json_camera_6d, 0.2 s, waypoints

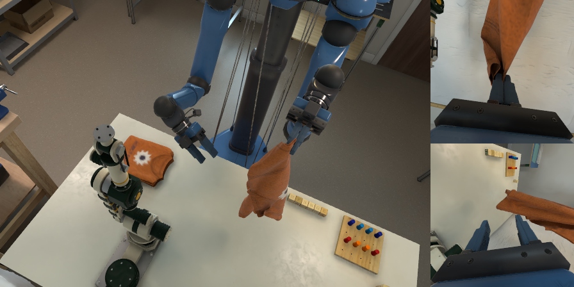R -27 44 1093, 62 74 25, 67 -34 -66, 56. L 184 9 762, -52 81 -28, 86 48 -20, 6. Base. Camera 2103, 9 -53 -84
{"right": {"position": [-0.027, 0.044, 1.093], "rotation": [0.399, -0.580, 0.710, 0.672, -0.342, -0.657], "gripper": 0.056}, "left": {"position": [0.184, 0.009, 0.762], "rotation": [0.027, 0.348, 0.937, 0.856, 0.477, -0.201], "gripper": 0.006}, "base": [0.000, 0.000, 0.000]}

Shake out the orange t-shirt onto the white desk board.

{"right": {"position": [-0.025, 0.035, 1.072], "rotation": [0.427, -0.545, 0.722, 0.581, -0.446, -0.681], "gripper": 0.056}, "left": {"position": [0.185, 0.009, 0.762], "rotation": [0.027, 0.348, 0.937, 0.855, 0.477, -0.201], "gripper": 0.001}, "base": [0.000, 0.000, 0.000]}
